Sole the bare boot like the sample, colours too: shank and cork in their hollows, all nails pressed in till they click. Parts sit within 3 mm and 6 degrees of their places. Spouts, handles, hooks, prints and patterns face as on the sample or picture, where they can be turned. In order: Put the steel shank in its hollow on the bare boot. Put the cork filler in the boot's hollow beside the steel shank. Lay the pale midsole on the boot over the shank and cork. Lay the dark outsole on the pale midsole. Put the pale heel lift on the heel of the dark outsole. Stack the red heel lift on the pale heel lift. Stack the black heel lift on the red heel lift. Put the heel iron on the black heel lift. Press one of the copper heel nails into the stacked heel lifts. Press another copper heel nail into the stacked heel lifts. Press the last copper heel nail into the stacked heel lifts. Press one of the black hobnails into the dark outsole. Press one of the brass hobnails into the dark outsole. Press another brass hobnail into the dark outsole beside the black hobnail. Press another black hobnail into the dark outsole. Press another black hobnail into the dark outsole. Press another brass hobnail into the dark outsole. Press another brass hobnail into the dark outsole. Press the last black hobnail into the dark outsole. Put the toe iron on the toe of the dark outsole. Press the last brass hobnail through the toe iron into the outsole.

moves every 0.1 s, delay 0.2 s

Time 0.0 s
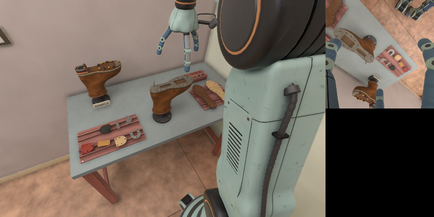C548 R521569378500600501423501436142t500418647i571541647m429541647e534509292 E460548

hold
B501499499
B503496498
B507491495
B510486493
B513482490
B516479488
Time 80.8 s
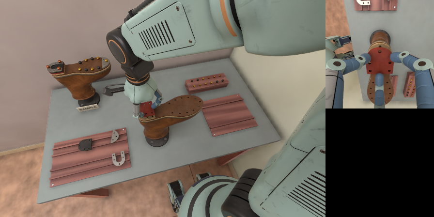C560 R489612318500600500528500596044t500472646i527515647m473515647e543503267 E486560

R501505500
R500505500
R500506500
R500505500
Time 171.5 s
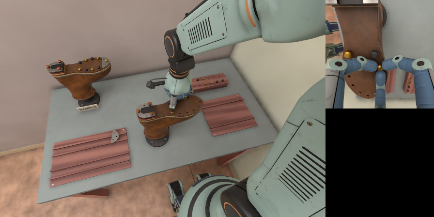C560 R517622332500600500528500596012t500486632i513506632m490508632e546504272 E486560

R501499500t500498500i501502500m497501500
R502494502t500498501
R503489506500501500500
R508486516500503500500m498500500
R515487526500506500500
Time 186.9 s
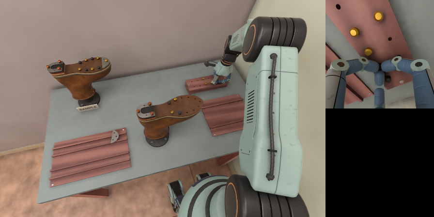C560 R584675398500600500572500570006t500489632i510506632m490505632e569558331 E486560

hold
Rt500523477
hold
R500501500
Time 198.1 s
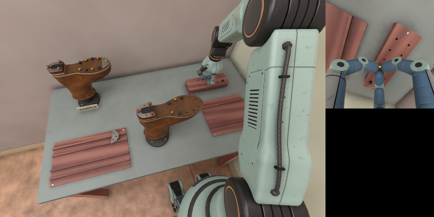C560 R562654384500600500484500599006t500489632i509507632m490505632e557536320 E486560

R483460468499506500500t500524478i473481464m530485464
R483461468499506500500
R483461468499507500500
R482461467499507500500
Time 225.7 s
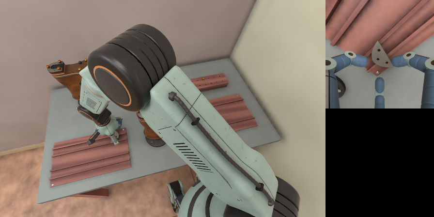C560 R446674317501600500450501587046t500469633i527515632m473515633e494542293 E486560

R501506500
R501513500
R501514500
R500512500501500501500
R500511500
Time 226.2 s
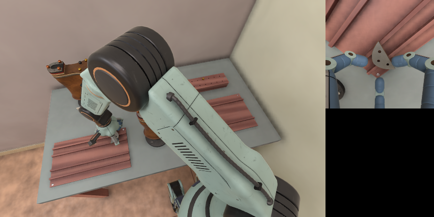C560 R447676317501600500450501587046t500469633i527515632m473515633e493543294 E486560

R500509500
R500505500
hold
hold
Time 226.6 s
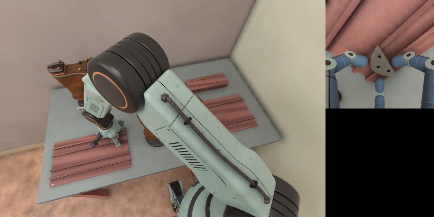C560 R447681317500600500450500587046t500469633i527515632m473515633e491546295 E486560

Rt500504500i496498500m505497500
hold
Rt500503500i496498500
Rt500506500i496498500m505497499
Ri496498500m505497500
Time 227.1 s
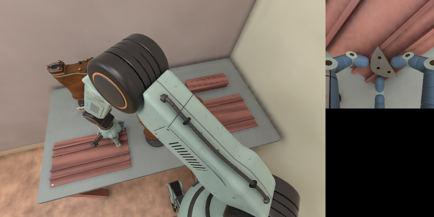C560 R447681317500600500450500587040t500472633i525514632m476514633e491547295 E486560

Ri496498500m505497500
Rt500499499i498499499m502499499
Rt500502497i494496496m506497495
Rt500506496i490494494m510495493
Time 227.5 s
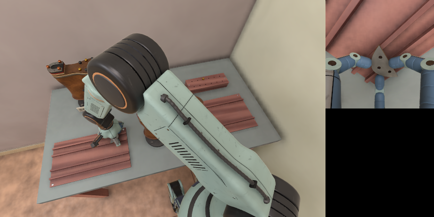C560 R447681317500600500450499587033t500476633i522513633m480511634e491546295 E486560

Rt500508496i489494494m511495493
hold
hold
R500496500t500505497i493495496m508498495
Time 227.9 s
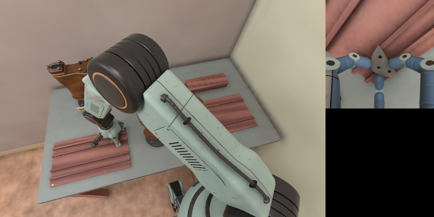C560 R447681317500600500450499587032t500475632i521513632m480510633e491546295 E486560

R500489500
R500482500500499500500m508498496
R501474500t500504498i491495495m507499497
R502465500500499500500i490494495
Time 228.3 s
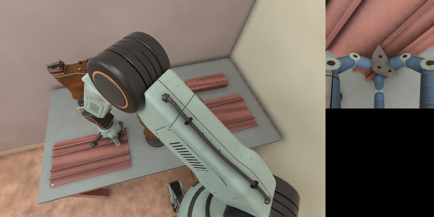C560 R447679317500600500450500587032t500476632i522513633m480510632e492545294 E486560

R504456501499498499500t500505498i489493494m508498496
R506451501499497499500t500506497i488493493m510498495
R508450501500497500500i488492492m510497495
R511451501500498500500
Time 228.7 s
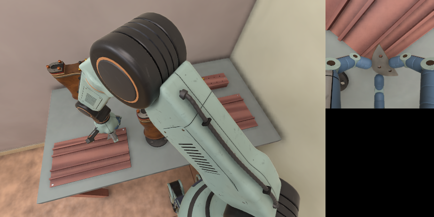C560 R448664317500600500448500585032t500476632i522513633m481510632e498535291 E486560

R514451502500498500500m510498495
R518452503500498499500
R521453504499498499500
R524456504499497500500
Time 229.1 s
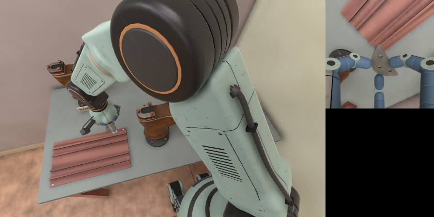C560 R452643318499600500445499583032t500476632i523513633m481510632e510522285 E486560

R527458504500497500500
R532459504500498499500
R534462504500498499500
R536466506500498499500
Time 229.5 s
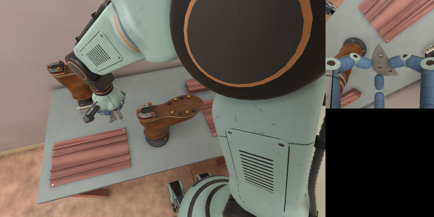C560 R463623319499600500442499581032t500476632i523513633m481510632e524512278 E486560

R540469507500498499500
R543472507500497500500
R545476507
R546482507500498499500i487492491m510499496
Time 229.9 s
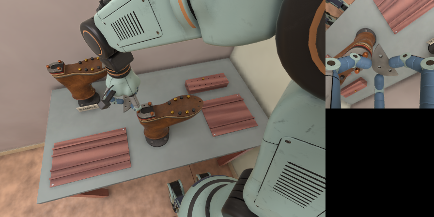C560 R479607322500600501439499579032t500476632i523513633m481510632e538505271 E486560

R548488508500497499500
R549495508500497499500
R550502508500497499500
R549511508500497499500
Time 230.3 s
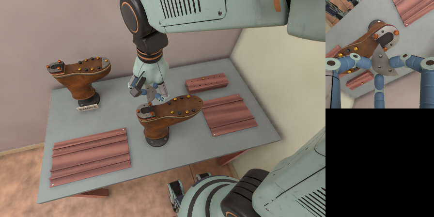C560 R499599325499600500436499577032t500476632i523513633m481510632e550502262 E486560

R546519508500498499500
R544526508500498499500
R541529507500497499500
R536531506
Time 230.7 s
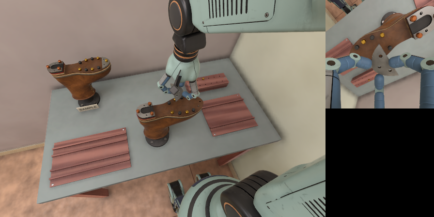C560 R521603328499600500433499574032t500476632i523513633m481510632e553501257 E486560

R529530505500498499500
R520523504
R513515503
R507508501
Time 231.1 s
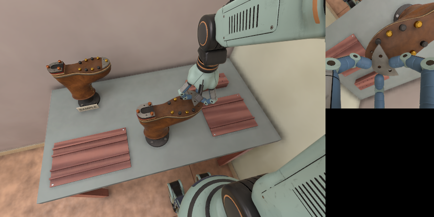C560 R536615330499600499430500572032t500476632i523513633m481510632e551501261 E486560

Rt500503499i490493493m506502498
hold
hold
Ri488493492
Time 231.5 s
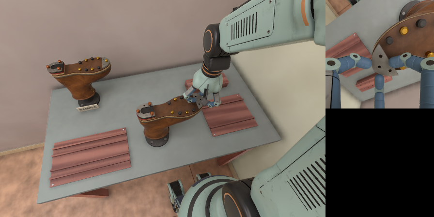C560 R540620331500600499430500571032t500476632i523513633m481510632e551502264 E486560

R500502500500501502500
R501503500500501503500
R501504500499501503500
R501505500499501502500
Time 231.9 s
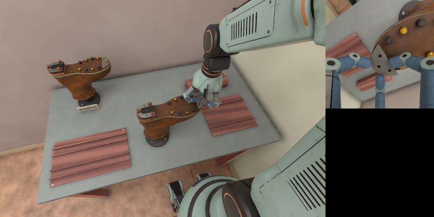C560 R540620331499600500430499572032t500475633i523512632m481512633e551502264 E486560

R500506500
R500504500
hold
Ri489494493m506499498
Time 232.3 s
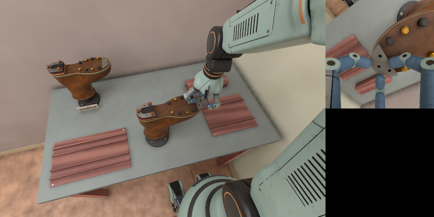C560 R540622331496600499431498572032t500475633i522512632m481512633e551502266 E486560

hold
hold
R500501500t500502499i494497497m503499499
Rt500499500i500499500m500500499
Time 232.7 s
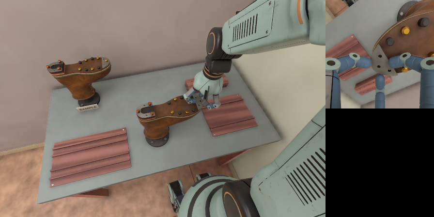C560 R540622331496600499431498572032t500475633i522512632m481512633e551502266 E486560

Rt500498500i502501500m498501500
Rt500495500i504502500m496502500
Rt500495500i504503500m494504500
Ri502502500m495503500
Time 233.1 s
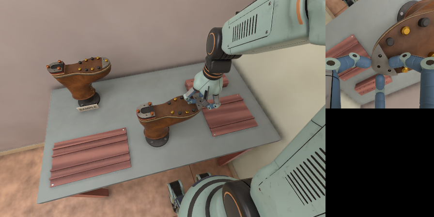C560 R540623331496600499431498572033t500474633i523512632m481512633e551502266 E486560

hold
Ri500501500
Rm499500500
Rt500501500
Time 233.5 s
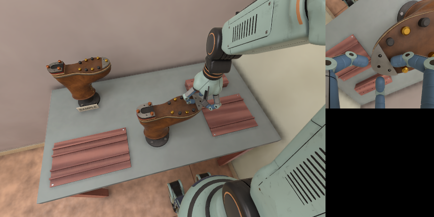C560 R540623331496600499431498572044t500469633i526514632m475515633e551503266 E486560

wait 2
R501494504500501500500t500507500i495497500m505496500
R504490511500502500500t500513500i490494500m510493500
R508495523500505500500i490494500m510494500
R512503534500507499500t500500499i498499499m502499499
R514511542500508499500t500502497i495497496m505497496
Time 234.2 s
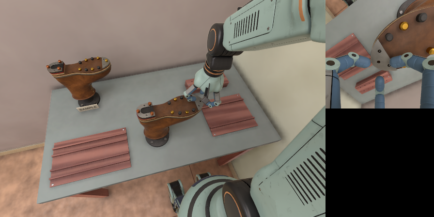C560 R541620333496600499432498573034t500476633i522513633m478512633e551503267 E486560

R514517544500508499500t500501500i497499500m502499500
R514522544500508499500t500502501
R515525543501508499500t500498501i501501501m500501501
R515527542501508499500t500503498i496498498m505497497
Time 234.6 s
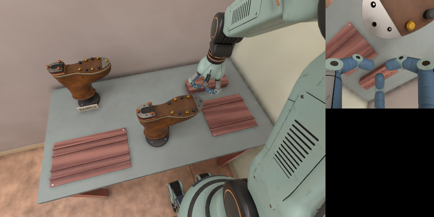C560 R548626352497600498442500582020t500482632i515509631m485509632e551510287 E486560

R514527541501508499500t500500499i500500501m501500500
R513528541501508499500t500503499i496497498m504498498
R513529541501508499500t500505498i493496496m506496496
R513530540501508499500t500500501i501500501m498501501
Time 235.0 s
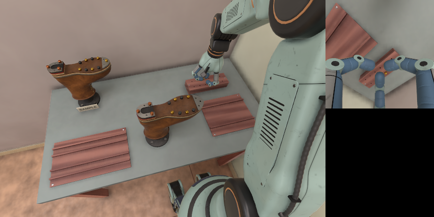C560 R553636368498600499451500587016t500483631i514508631m487507631e553518301 E486560

R513531540501507499500t500499502
R513532540501507499500
R513532538501508499500
R511532533502508499500
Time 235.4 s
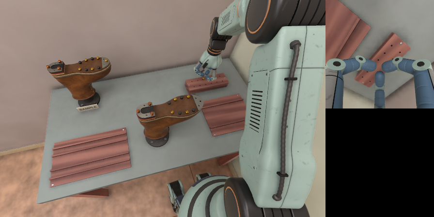C560 R559649386499600499462501592014t500484632i512507631m488507631e555534317 E486560

R508530526502507499500
R505524517501505500500
R503518509501503500500
R501509504
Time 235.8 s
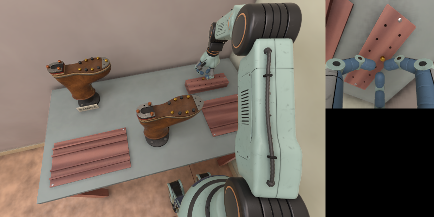C560 R564664401500600499473501596018t500483633i514508633m485509632e558554330 E486560

hold
hold
hold
R500505500
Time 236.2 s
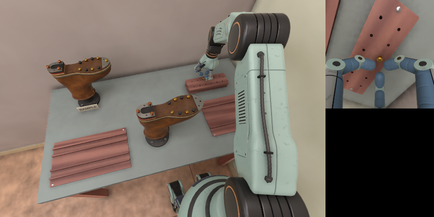C560 R565668403500600500475500597018t500483633i514508633m485509632e559556331 E486560

R501511501
R500513501
R500513500
R500511500
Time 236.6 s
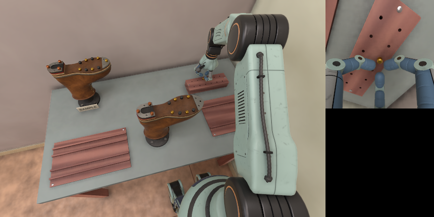C560 R565670403500600500475500597018t500483633i514508633m485509632e559557332 E486560

R500508500
R500505500
hold
hold
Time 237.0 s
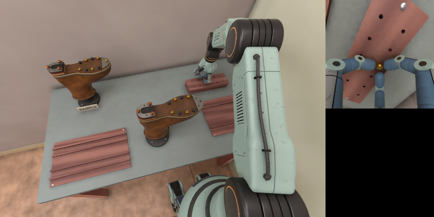C560 R565674403500600500475500597018t500483633i514508633m485509632e559560333 E486560

Rt500506500i496498500m504498501
hold
Ri495498500m504498500
Rt500505500i495497500m505497500
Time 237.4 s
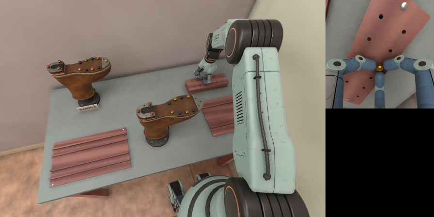C560 R565675403500600500475500597014t500486633i513507633m486508633e559560333 E486560

Rt500500499i499499499m501499499
Rt500510492i487492488m514492488
Rt500519483i476486473m525486473
Rt500524478i471484464m529483464
Rt500521482i473485470m527485470
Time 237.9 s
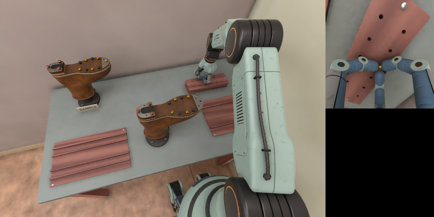C560 R565675403500600500475500597007t500489632i510505632m490506632e559560333 E486560

Rt500518485i477486476m525487475
Rt500517486i478486477m525487476
hold
hold
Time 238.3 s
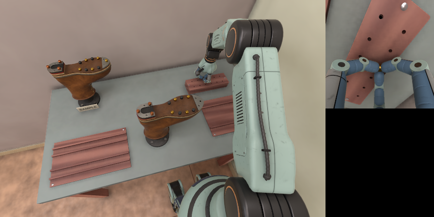C560 R565675403500600500475500597006t500490632i509506632m489505632e559560333 E486560

R500493501
R500485500500501500500
R498478495500502500500
R496472488500504500500t500517485m525488475
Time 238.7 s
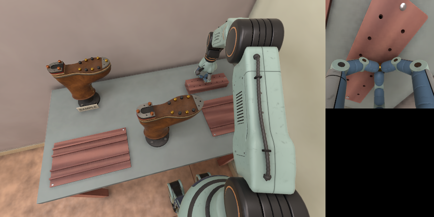C560 R565673403500600500475500597006t500490632i509506632m489505633e559560333 E486560

R493468478500506500500i479486476
R490465470499507500500
R488464466499508500500t500518484i477485474m527487473
R488465464499508500500t500521481i475484470m529486469
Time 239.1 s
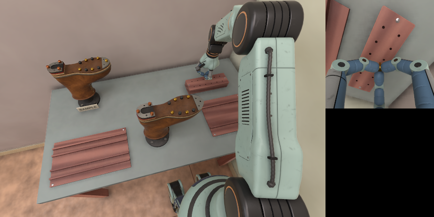C560 R563660396500600501482499598006t500490632i509506632m489505633e557548327 E486560

R487466463499507500500t500523478i473482465m531485464
R487467463499507500500t500524477i472482463m532485462
R487468462499508500500
R487468461499508500500t500523477
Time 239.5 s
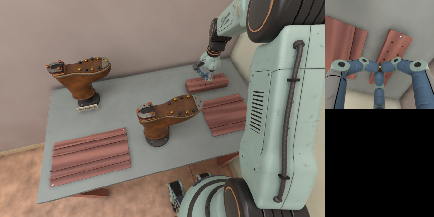C560 R557645381500600501494499600006t500490632i509506632m489505633e554530314 E486560

R487468461499507500500
R487469461499507500500
R487470460499508500500
R487472460499508500500
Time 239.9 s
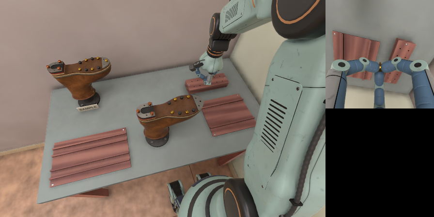C560 R552631364500600501505499600006t500491632i509507632m489506633e552516297 E486560

R486474459499508500500
R485476458499508500500
R486483459499508500500
R488490464499507501500
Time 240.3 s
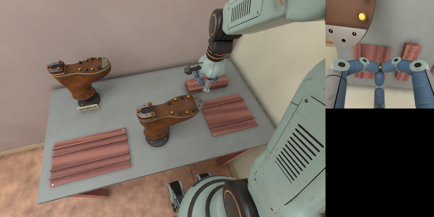C560 R545619346500600501517499598006t500491632i509507632m489506633e551506277 E486560

R491498473499505501500
R494504483499503500500t500522479i473481465m531485464
R497504493499502500500t500520482i476482470m529487468
Rt500517485i479484475m527489474
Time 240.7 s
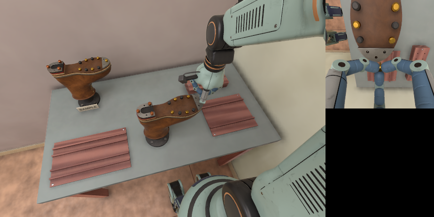C560 R540616331500600501527499596006t500491632i509507632m489506633e552501262 E486560

R500500500i479484476
hold
hold
R500502500
